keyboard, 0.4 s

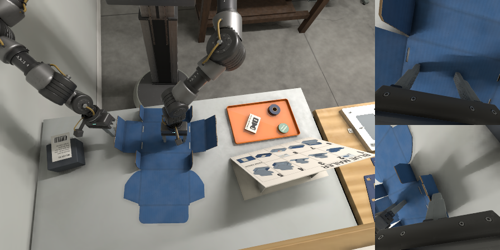R -284 822 265, 32 91 -25, -92 37 15, 0. L -21 894 263, 0 98 -21, -100 0 -1, 80. Base. Camera 910, 4 94 35, 100 -4 0

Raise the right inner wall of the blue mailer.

R> d64 r33 w1 k1 q4 j4 L> r1
